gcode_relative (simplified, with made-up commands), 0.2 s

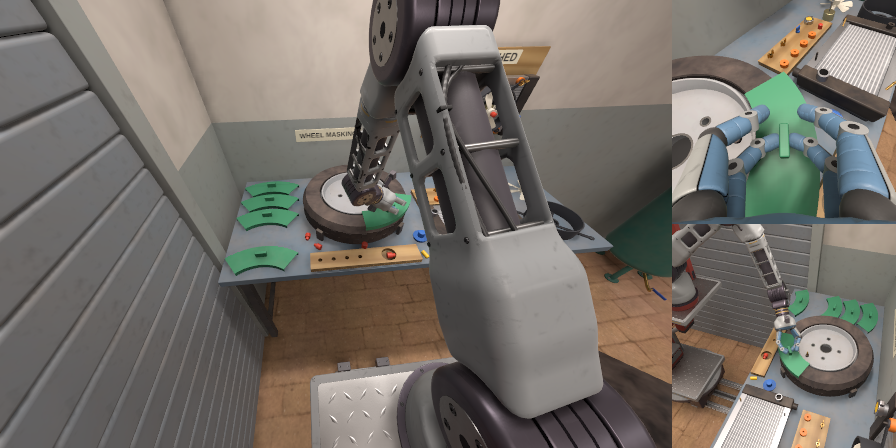R 829 -95 149, 44 -63 -64, -82 -57 0, 30, tips 18 -23 147, 18 23 147, -18 11 144, -18 -11 144. Base. Camera 236 181 681, 69 -8 -72, -11 -99 0

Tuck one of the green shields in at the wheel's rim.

G91 G1 X-0.1 Y0.2 Z-9.1 A0.0 B0.0 C0.2 S30.5
